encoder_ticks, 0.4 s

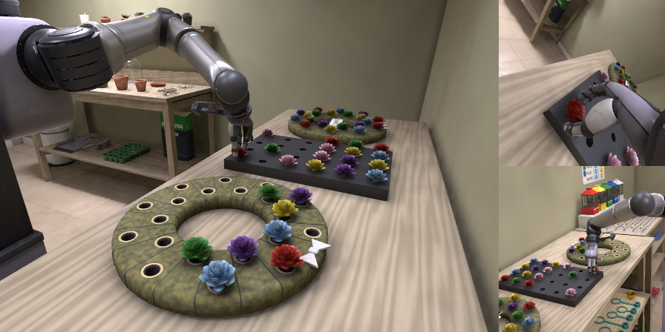R joints 105 -8 -69 130 118 -92 -135, 332 -365 909, 1 1 -100, 99 17 1, 47, tips 13 9 104, 20 69 105, 6 69 105, -8 34 55. Torso joints 768. Base. Camera -339 -690 1177, 84 37 -39, 40 -91 1
3246,1957,1264,3530,3394,1006,515,47,13,9,104,20,69,105,6,69,105,-8,34,55,768,0,0,2048

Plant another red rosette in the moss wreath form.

3244,1961,1266,3529,3396,1007,513,28,13,15,104,19,65,105,5,65,105,-8,34,55,768,0,0,2048
